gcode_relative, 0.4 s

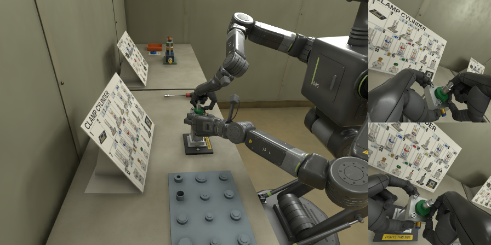R 522 -57 148, 0 0 -100, 93 -37 0, 0, tips 17 36 105, 19 57 106, 6 44 71, -10 41 63, -21 40 57. L 543 -9 146, 0 -94 -34, -100 0 0, 52, tips 15 -14 124, 23 -80 125, 6 -80 126, -10 -43 56, -22 -42 51. Base. Camera 683 778 614, -9 -85 -53, -100 9 2

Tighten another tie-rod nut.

T1 G91 G1 X-1.4 Y2.8 Z0.8 A-0.5 B0.0 C-44.9 S0.0
T1 M100 (thumb) 0.7 2.8 -1.0
T1 M100 (index) 0.9 -2.6 -1.6
T1 M100 (middle) 0.0 0.7 -1.9
T1 M100 (ring) -0.2 0.6 -1.8
T1 M100 (little) -0.7 -0.1 -1.2
T2 G91 G1 X0.1 Y0.9 Z-0.1 A0.0 B0.0 C0.0 S36.9
